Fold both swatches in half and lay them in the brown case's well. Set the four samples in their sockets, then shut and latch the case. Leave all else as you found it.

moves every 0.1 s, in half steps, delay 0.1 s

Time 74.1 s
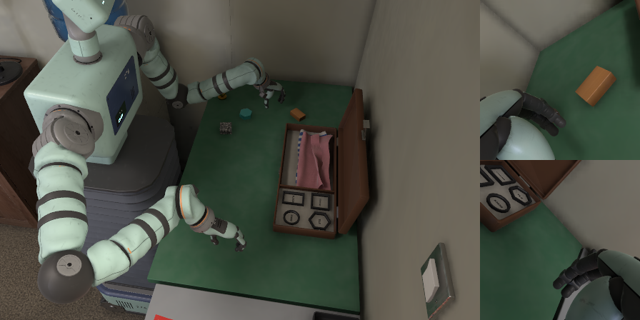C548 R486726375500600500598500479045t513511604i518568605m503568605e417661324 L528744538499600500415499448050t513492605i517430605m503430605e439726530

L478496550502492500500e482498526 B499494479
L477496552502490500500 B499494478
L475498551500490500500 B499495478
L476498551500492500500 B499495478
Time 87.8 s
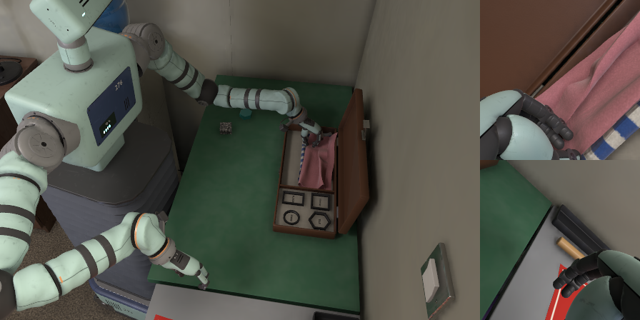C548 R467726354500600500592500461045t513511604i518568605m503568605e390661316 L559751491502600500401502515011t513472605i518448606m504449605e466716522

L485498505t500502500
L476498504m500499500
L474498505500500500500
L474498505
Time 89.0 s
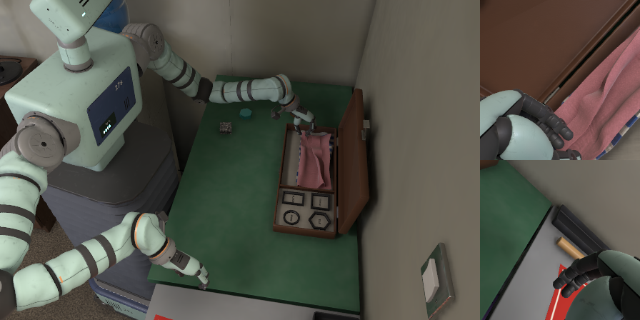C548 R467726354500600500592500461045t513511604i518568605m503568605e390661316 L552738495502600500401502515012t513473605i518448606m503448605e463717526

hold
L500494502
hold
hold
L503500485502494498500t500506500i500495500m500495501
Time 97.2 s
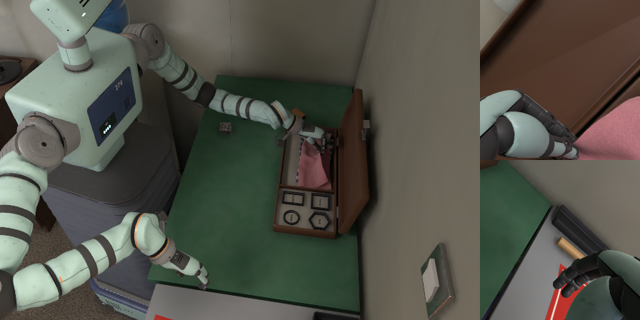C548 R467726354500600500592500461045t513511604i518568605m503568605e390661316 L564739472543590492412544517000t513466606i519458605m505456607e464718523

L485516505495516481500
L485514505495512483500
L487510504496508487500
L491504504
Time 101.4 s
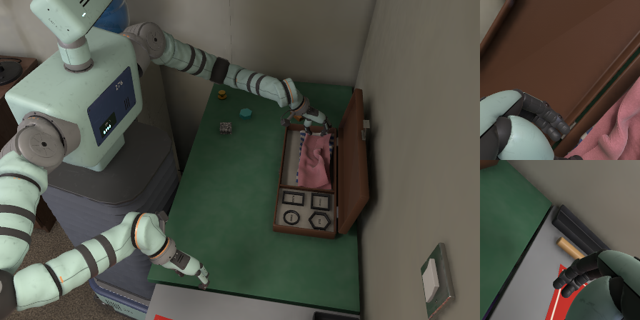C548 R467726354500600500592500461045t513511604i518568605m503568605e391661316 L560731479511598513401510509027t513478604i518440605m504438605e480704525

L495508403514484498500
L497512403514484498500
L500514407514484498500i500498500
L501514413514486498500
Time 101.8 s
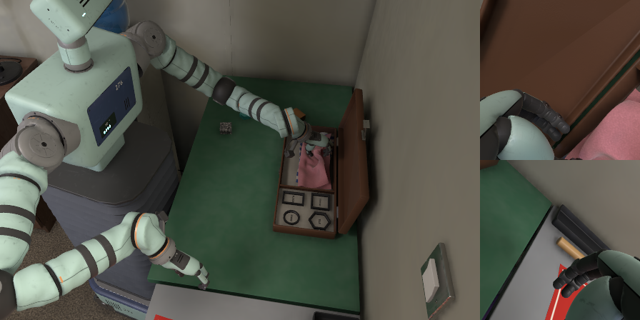C548 R467726354500600500592500461045t513511604i518568605m503568605e390661316 L559734457511596525401512496032t513483604i518438606m504437605e484704500

L500510433509490496500e512472419
L499504458506494497500e509476448
L499500482502496500500
hold
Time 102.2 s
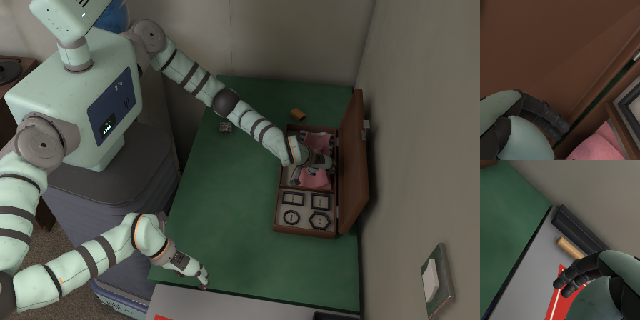C548 R467726354500600500592500461045t513511604i518568605m503568605e390661316 L559736444510594533401514490033t513483605i518438605m504437605e486700486

hold
hold
L498498502
hold
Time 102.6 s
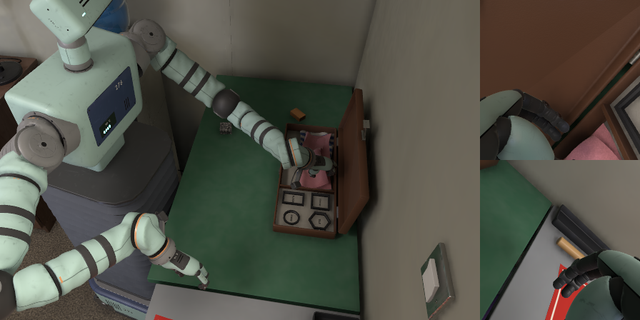C548 R467726354500600500592500461045t513511604i518568605m503568605e390661316 L560737444510594533401514490033t513483605i518438605m504437605e486700487

hold
L499498504
hold
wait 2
L500500510494506501500t500494500i500506500m500506500
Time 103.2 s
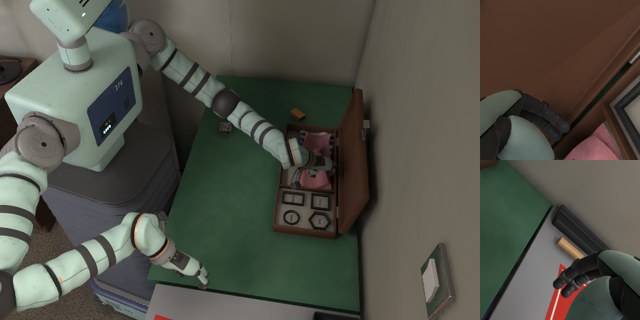C548 R467726354500600500592500461045t513511604i518568605m503568605e390661316 L560737444510594533401514490033t513483605i518438605m504437605e486700487

L501502518486512502500i500511500m500511500
L503506528479518506500i500505500m500505500
L506508535475522508500t500495500i500506500m500506500
L507508537473524509500
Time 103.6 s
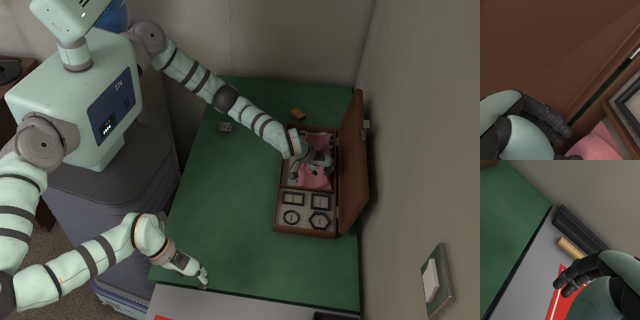C548 R467726354500600500592500461045t513511604i518568605m503568605e390661316 L561739449509598518400509501019t513477605i518445606m504445606e485702499

L504508534473524507500t500496500
L503508526477520506500t500497499i500504499m500502499
L503510518485514505500t500490497i499507497m500504498
L502518512492506501500t499499500i500499500m499500500
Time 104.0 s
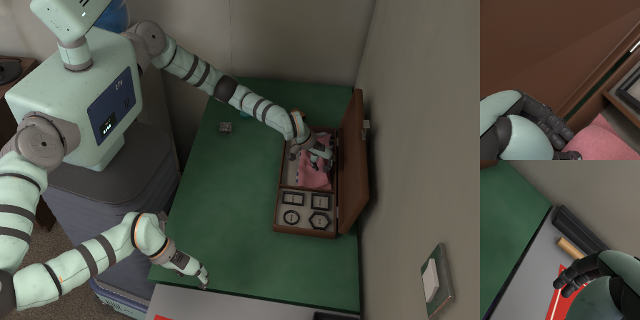C548 R467726354500600500592500461045t513511604i518568605m503568605e390661316 L562741454506600500401506515009t513472604i518451604m504449605e484703511

L501524508496502501500i500497501m500499501
L501528504m500498501
L500526500
L499520496
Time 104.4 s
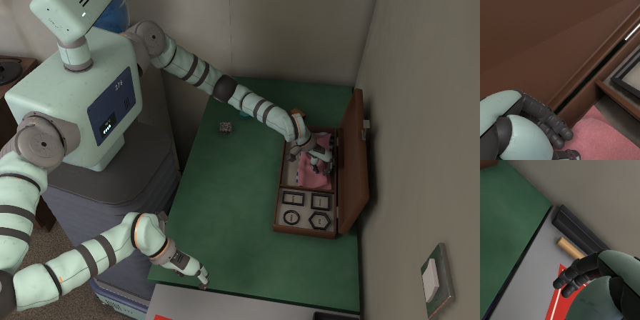C548 R467726354500600500592500461045t513511604i518568605m503568605e390661316 L562748454505600499401505516011t512473604i518449605m504448605e483704511

L501512492
L503504485
L503500481
L503496481
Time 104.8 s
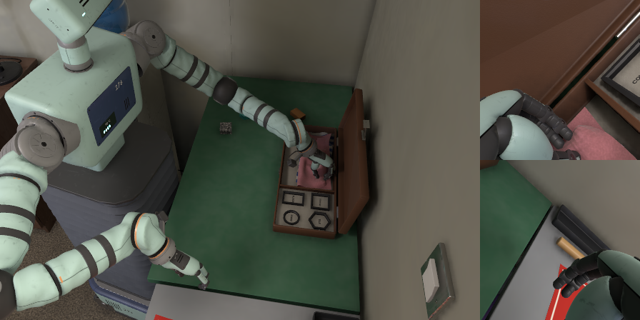C548 R467726354500600500592500461045t513511604i518568605m503568605e390661316 L563750451505600499401505516012t512473604i518449605m504448605e484704508

L503490483
L501476492
L496460503
L487450519e503494528
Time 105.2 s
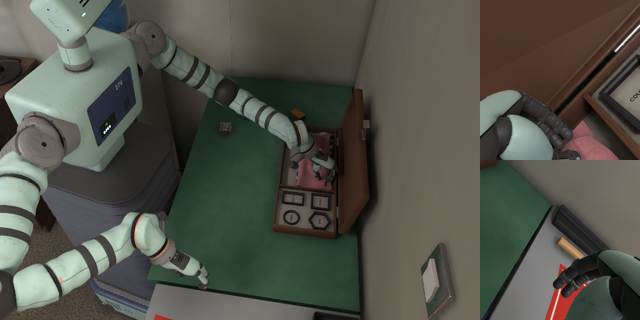C548 R467726354500600500592500461045t513511604i518568605m503568605e390661316 L563745449505600499401505516012t512473604i518449605m504448605e485703506

L480446534500502498500
L480452558500504498500
L486460580500504500500
L495476596500504500500
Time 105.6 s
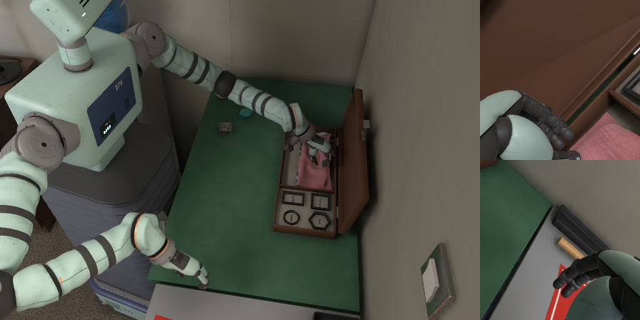C548 R467726354500600500592500461045t513511604i518568605m503568605e390661316 L560735461507600499402507518012t512473604i518448605m504448605e483703520

L503490607500504498500
L507494608500504498500
L507494608500504498500
L505494609500504498500
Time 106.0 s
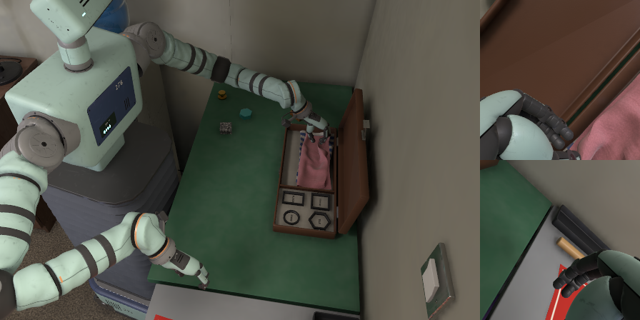C548 R467726354500600500592500461045t513511604i518568605m503568605e390661316 L561734485508600498403508521012t512473604i518448605m504448605e477699537

L506494603500504500500
L504496581500504500500
L502496557
L501496528
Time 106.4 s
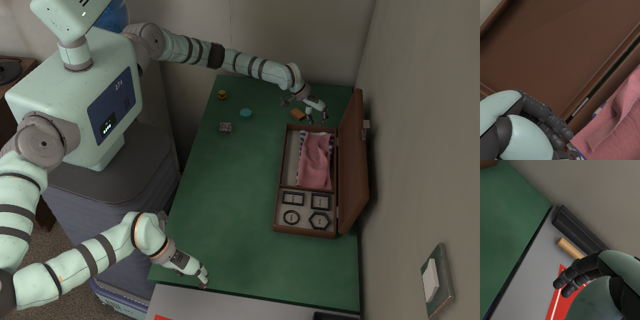C548 R467726354500600500592500461045t513511604i518568605m503568605e390661316 L562734503508600497403509524012t512473604i518448605m504448605e473695548

hold
hold
hold
hold
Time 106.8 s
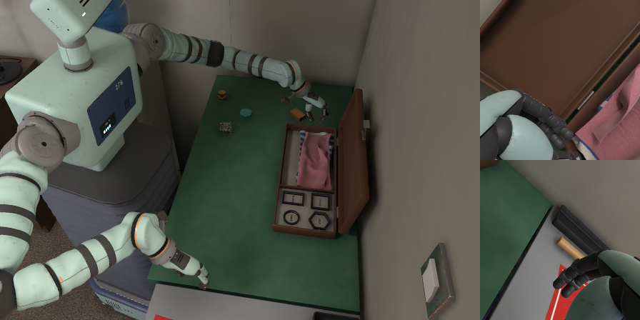C548 R467726354500600500592500461045t513511604i518568605m503568605e390661316 L563734504508600498403509524012t512473604i518448605m504448605e473694548

hold
hold
L498496498
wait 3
L496498476500500498500
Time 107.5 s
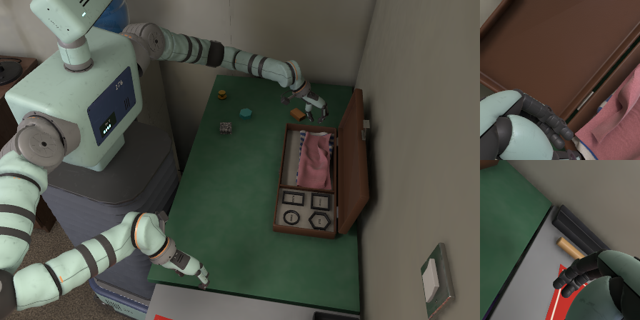C548 R467726354500600500592500461045t513511604i518568605m503568605e390661316 L563734503508600498403509524012t512473604i518448605m504448605e473694548

L495500448500498498500
L494502422500496498500
L493504402500496498500
L491504394500496498500
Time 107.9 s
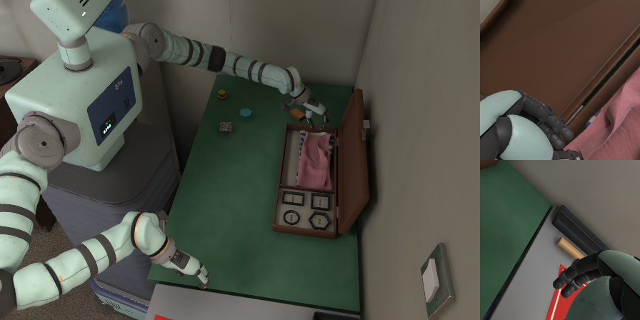C548 R467726354500600500592500461045t513511604i518568605m503568605e391661316 L562735490510600498403510522012t512473604i518448605m504448605e476699539

L491504394500496498500
L491502394499496496500
L491504394499496496500
L493508402500496498500
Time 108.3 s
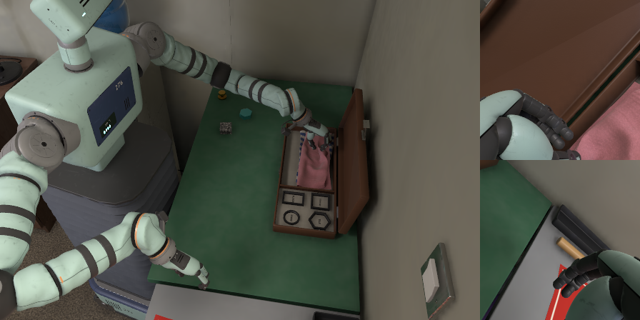C548 R467726354500600500592500461045t513511604i518568605m503568605e390661316 L561736466511599498402512518012t512473604i518448605m504448605e480705521

L493514414500496498500
L496530442
L499544470e503502471
L500540488
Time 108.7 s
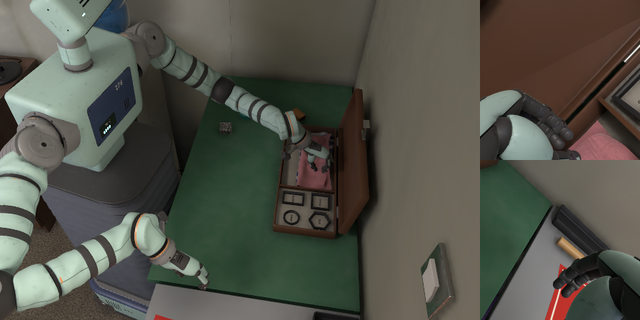C548 R467726354500600500592500461045t513511604i518568605m503568605e390661316 L560742450512599499402512516012t512473604i518448605m504448605e482706510

L502530498
L502522500
L504516499
L510508498
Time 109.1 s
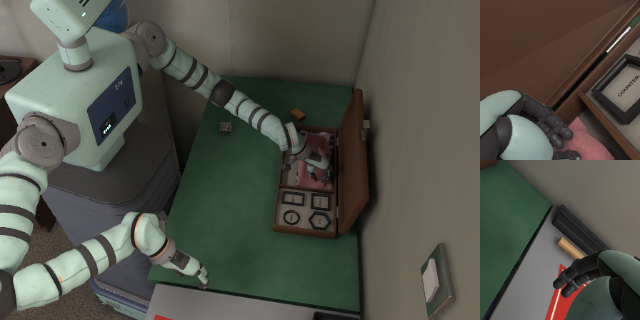C548 R467726354500600500592500461045t513511604i518568605m503568605e390661316 L561749448512599498402512516012t512473604i518448605m504448605e481707508

L516500497
L518494497
L514488498
L508472499
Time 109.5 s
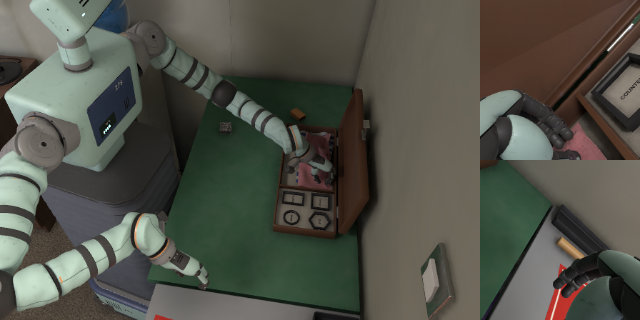C548 R467726354500600500592500461045t513511604i518568605m503568605e390661316 L564750447512599498402512516012t512473604i518448605m504448605e484704505

L499460506
L487450521
L478448538500502500500
L478454561500504502500
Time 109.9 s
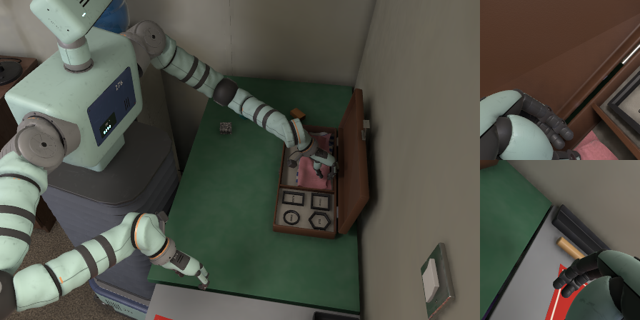C548 R467726354500600500592500461045t513511604i518568605m503568605e390661316 L563741450513599498402513517012t512473604i518448605m504448605e483704511

L482462580500504502500e491492575
L490476595500504502500
L498492606501504504500
L501498609501504504500
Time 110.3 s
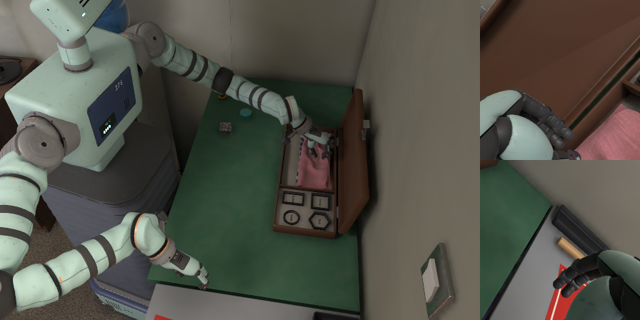C548 R467726354500600500592500461045t513511604i518568605m503568605e390661316 L560735468511599498403511520012t512473604i518448605m504448605e480702528

L501498609500504502500
L503496607500504502500
L502496601500504502500
L502496581
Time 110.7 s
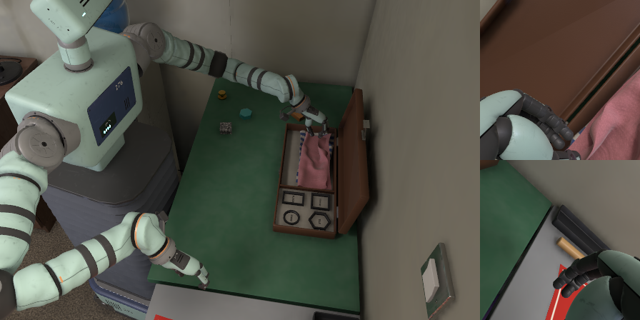C548 R467726354500600500592500461045t513511604i518568605m503568605e390661316 L561735492509600498403510523012t512473604i518448605m504448605e474697544

L502496555500502500500
L499498527
hold
L498496500
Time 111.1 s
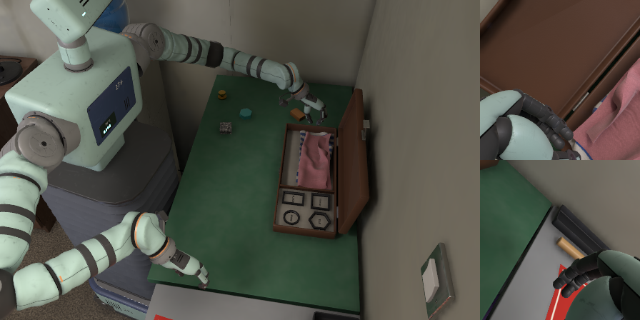C548 R467726354500600500592500461045t513511604i518568605m503568605e390661316 L562735502509600498404509524012t512473604i518448605m504448605e472695548

hold
L499496496
L498498478
L496500456500498500500
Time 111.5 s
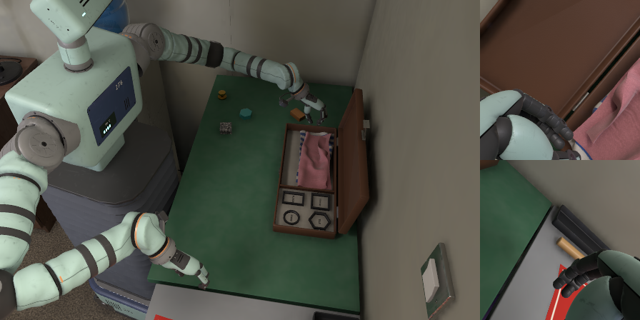C548 R467726354500600500592500461045t513511604i518568605m503568605e390661316 L562735500509600498403509524012t512473604i518448605m504448605e473695547

L494500430500496502500
L494500410500496500500
L495500401500496500500
L494500399500494500500
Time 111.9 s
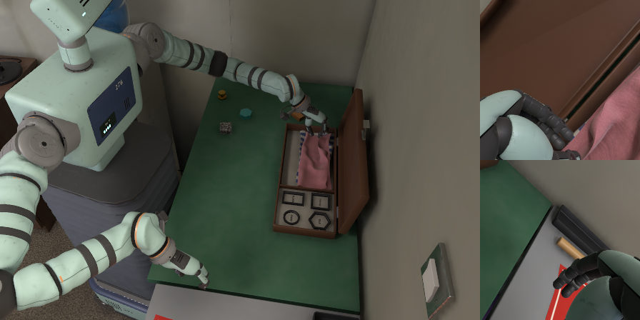C548 R467726354500600500592500461045t513511604i518568605m503568605e391661316 L561736482508600498403509521012t512473604i518448605m504448605e477700536

L492502400
L493502402500496500500
L493500402500494500500
L493502406
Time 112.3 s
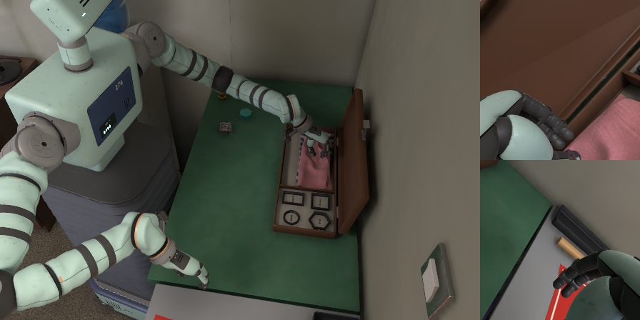C548 R467726354500600500592500461045t513511604i518568605m503568605e390661316 L560737460508600499402508517012t512473604i518448605m504448605e482704518

L497516425500498500500
L499528449498498500500
L501536471
L502540487
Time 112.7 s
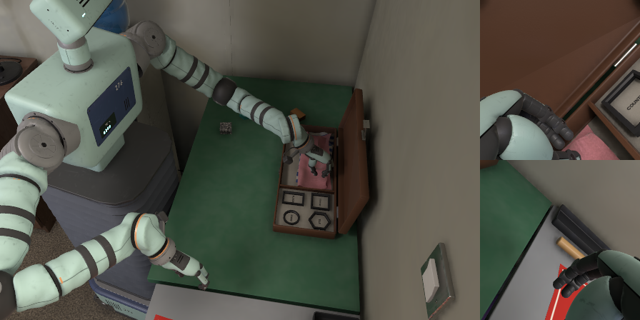C548 R467726354500600500592500461045t513511604i518568605m503568605e390661316 L560743447508600499402508516012t512473604i518448605m504448605e483705507

L501532496500500498500
L500522500
L498516502
L498514502
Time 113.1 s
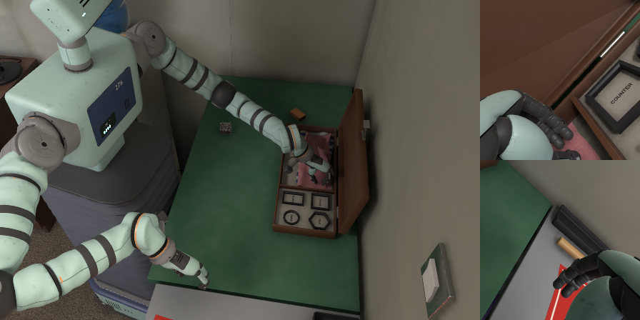C548 R467726354500600500592500461045t513511604i518568605m503568605e390661316 L560749446508600499402508516012t512473604i518448605m504448605e482706505

L498508502
hold
hold
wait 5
L505498503
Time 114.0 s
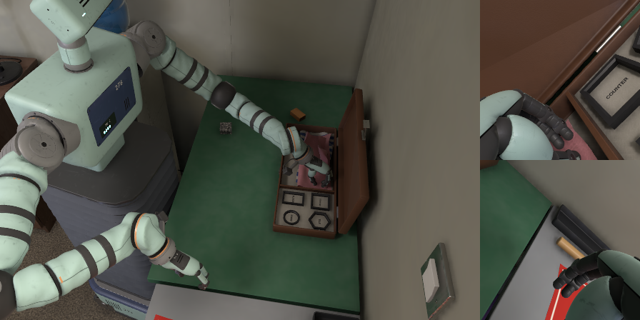C548 R467726354500600500592500461045t513511604i518568605m503568605e390661316 L560751446508600499402509516012t512473604i518448605m504448605e482706505

L511500502
L514500500
L516496497
L514490500
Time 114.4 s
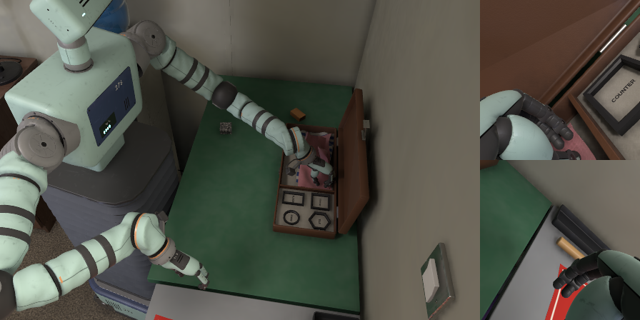C548 R467726354500600500592500461045t513511604i518568605m503568605e390661316 L563751446508600498402508516012t512473604i518448605m504449605e484704503

L510482500e514486498
L505470503e511488504
L497460507m499497501e506494509
L485450517m500499500e498498523
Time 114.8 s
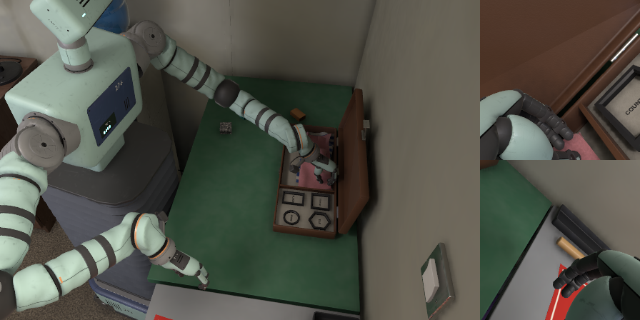C548 R467726354500600500592500461045t513511604i518568605m503568605e390661316 L565746446508600499402509516012t512473604i518448605m503448605e486702504

L474444525e494504534
L474450525e495504529
L480464522e496502523
L490478512
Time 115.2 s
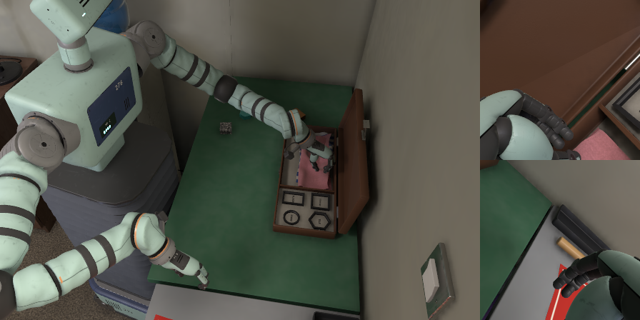C548 R467726354500600500592500461045t513511604i518568605m503568605e390661316 L560736451509600498402509516012t512473604i518448605m504448605e484703511

hold
L498498500
hold
L495496505t500503500i500497500m500497500
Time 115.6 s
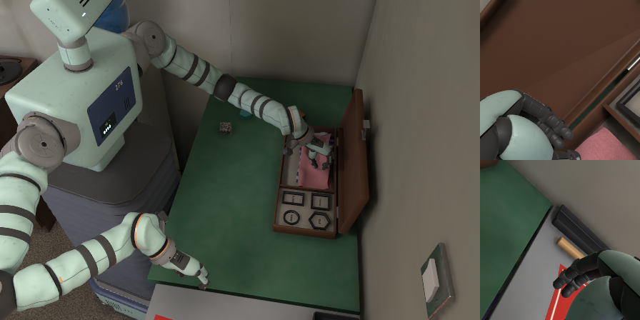C548 R467726354500600500592500461045t513511604i518568605m503568605e390661316 L559735451508600499402509516012t512473604i518448605m504448605e484703512

L485496519500506500500t500508500i500492500m500492500
L472496537500514500500t500513500i500487500m500487500
L460494560500520502500t500517500i500483500m500484500
L449492576500526502500t500518500i500482500m500482500
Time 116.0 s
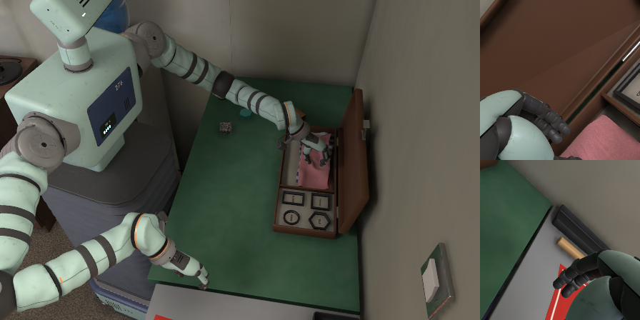C548 R467726354500600500592500461045t513511604i518568605m503568605e390661316 L554734459508600498403508525036t512485605i518436606m504436605e480704522

L441494581502530502500
L442494583503530504500m500493500
L442494583501530504500
L441494582501532504500
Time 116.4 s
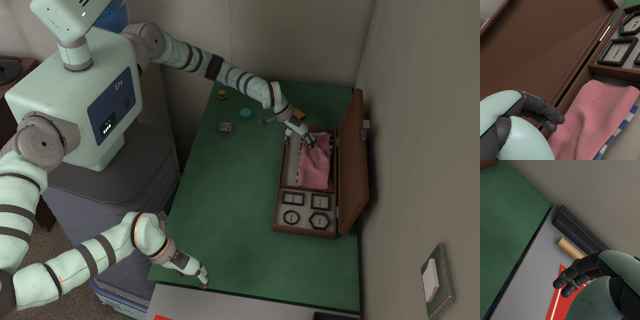C548 R467726354500600500592500461045t513511604i518568605m503568605e390661316 L541734477506600498412507546061t512497605i518424606m504423605e470700545

L442492583503532504500
L442492583503530504500
L442494583501530504500
L442494583501530504500
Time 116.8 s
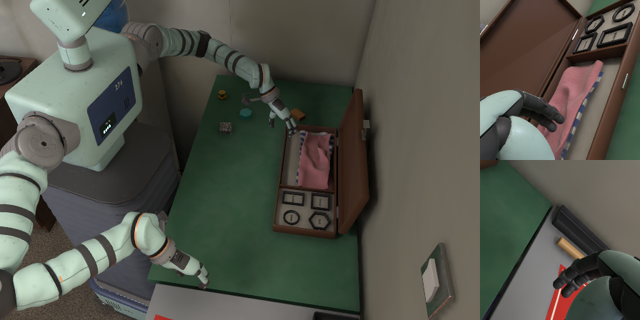C548 R467726354500600500592500461045t513511604i518568605m503568605e390661316 L528733495504600498425504566062t512498605i518423606m504423605e458688564

L442494583502530502500e441436557
L443496581502530502500e441446545
L443502579503530504500e441456535
L445510579503530504500e443472524
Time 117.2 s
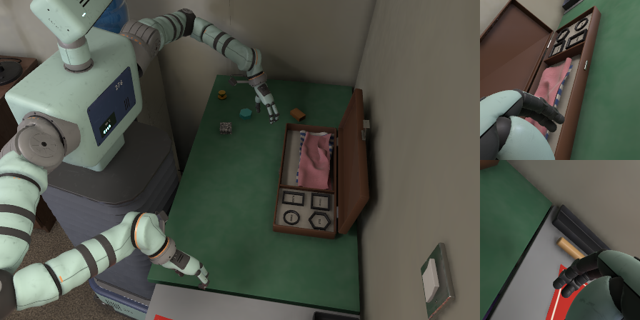C548 R467726354500600500592500461045t513511604i518568605m503568605e391661316 L516733513502600499442502581062t512498605i518423606m504423605e444676574

L450518574500528502500e448496513
L455526565500526502500
L456534561502526502500
L460536558502524502500
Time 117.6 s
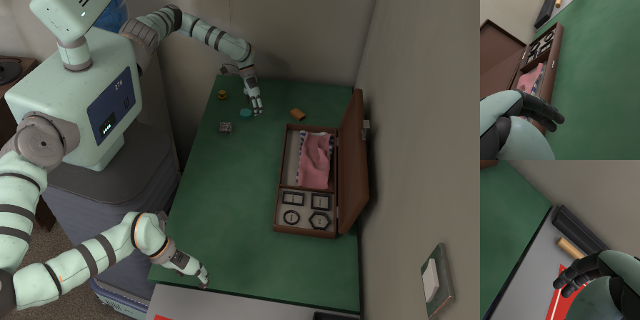C548 R467726354500600500592500461045t513511604i518568605m503568605e391661316 L505739527501600499460501592062t512498605i518423606m504423605e433677576

L468530546502520502500
L475520533502514502500
L487510517
hold
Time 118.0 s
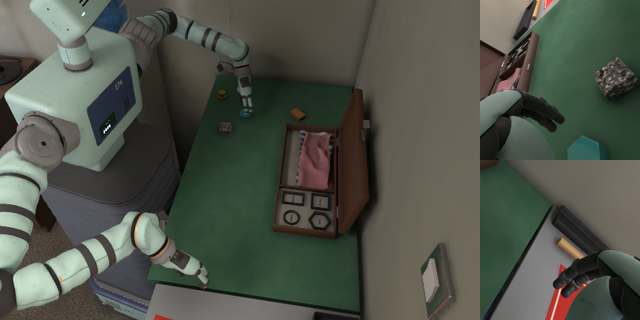C548 R467726354500600500592500461045t513511604i518568605m503568605e391661316 L500744535500600500471500596062t512498605i518423606m504423605e429679576

hold
hold
hold
hold
L503506504
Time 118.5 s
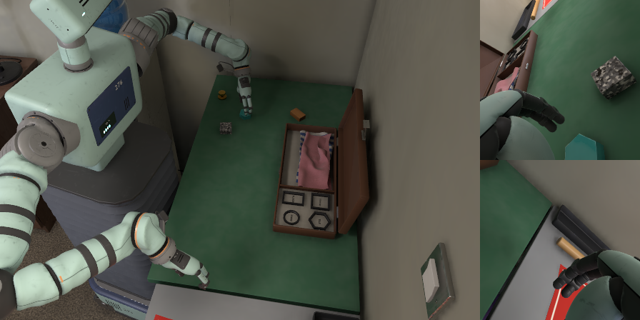C548 R467726354500600500592500461045t513511604i518568605m503568605e391661316 L500744535500600500471500596062t512498605i518423606m504423605e429679576

L507514505
L505516503
L500516502
L498508500500502500500
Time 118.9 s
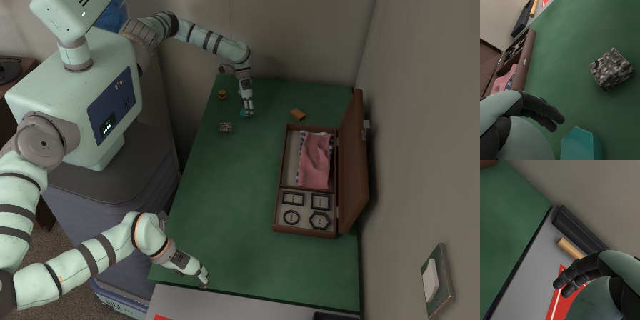C548 R467726354500600500592500461045t513511604i518568605m503568605e391661316 L501748536500600500471500596062t512498605i518423606m504423605e430682575

L498500498
hold
hold
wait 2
L498508500500498500500t501495500i500504500m500505500
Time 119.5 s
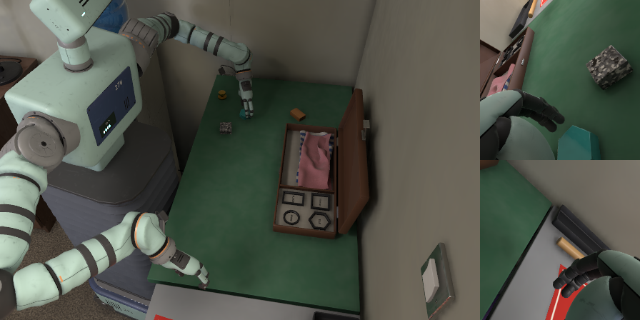C548 R467726354500600500592500461045t513511604i518568605m503568605e391661316 L501749536500600500471500596062t512498605i518423606m504423605e431682575

L498518500
L500512500t500495500i500504500m500505500
Lt500495500i500504500m500505500
L498498500t500496500i500504500m500505500
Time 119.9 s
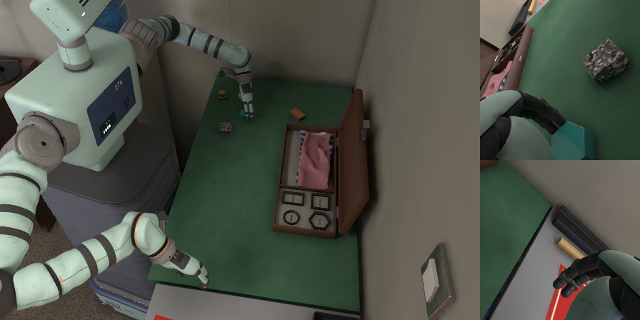C548 R467726354500600500592500461045t513511604i518568605m503568605e391661316 L502752536500600500470500596051t513492605i518428606m504429605e431684574

Lt500496500i500504500m500505500
Lt500496500i500505500m500505500
Lt500496500i500505500m500505500
Lt500496500i500505500m500501500
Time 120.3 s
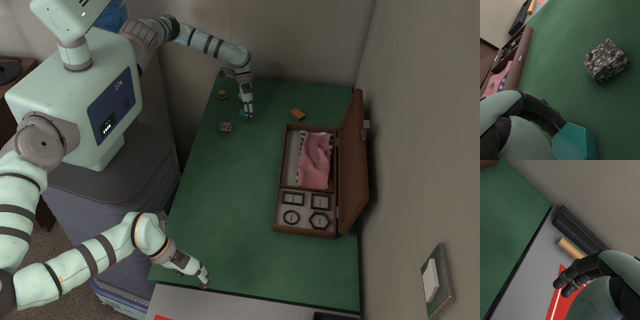C548 R467726354500600500592500461045t513511604i518568605m503568605e391661316 L501752536500600500471500596042t513489605i518434606m504434606e431684574

Lt500501500i500505500
Lt500496499i500502499m500502499
L498494500500498500500t501489499i500505499m500505499
L500476498t501482497i500509498m500506498
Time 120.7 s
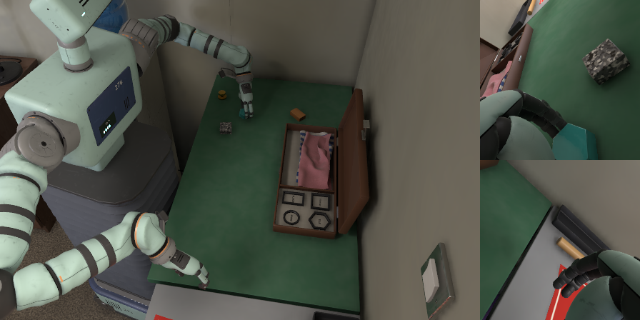C548 R467726354500600500592500461045t513511604i518568605m503568605e391661316 L501751536500600500470500595040t513488604i518435605m504435605e431684574

L501452492500498500500m500506499
L505428483500494500500t501483497i499511498m500507499
L511414468500488500500
L522430441500486500500
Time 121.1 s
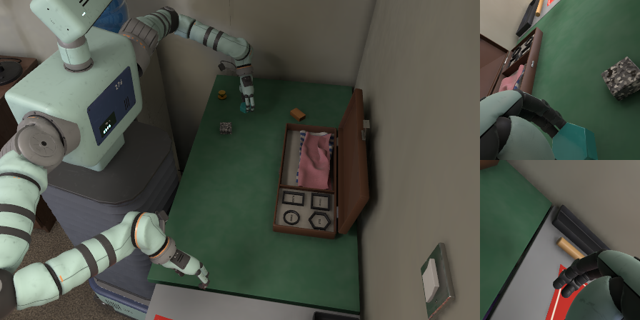C548 R467726354500600500592500461045t513511604i518568605m503568605e391661316 L503737532500600500465500594039t513487604i517436605m503435605e432674577

L534458419500488500500
L540480406500488500500
L541492401498488498500
L543496401498488498500
